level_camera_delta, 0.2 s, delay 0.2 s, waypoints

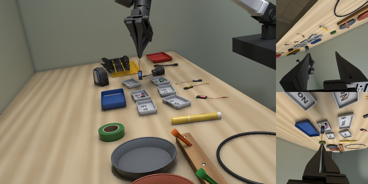R -17 182 919, -23 71 -67, 95 1 -31, 2. L 330 151 613, -87 44 21, -35 -26 -90, 75. Camera 1089, -4 32 95, 99 13 0

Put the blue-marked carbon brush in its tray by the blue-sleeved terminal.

R476510575504523497498 L500500500
